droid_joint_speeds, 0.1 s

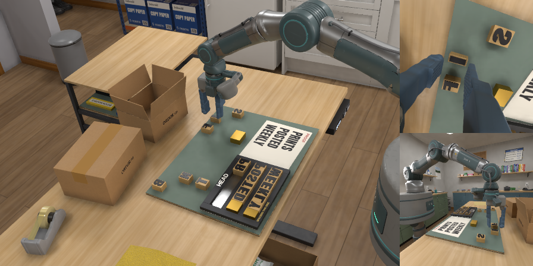R joints 31 71 52 0 57 -103, 664 -379 57, 0 0 -100, -95 30 0, 40. Torso joints 253. Base. Camera 362 856 982, 23 -75 -62, -97 -21 -10

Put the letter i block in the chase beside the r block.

[0.01, 0.12, -0.08, 0.00, -0.04, -0.01, 0.56, 0.000, 0.000, 0.000, 0.00]
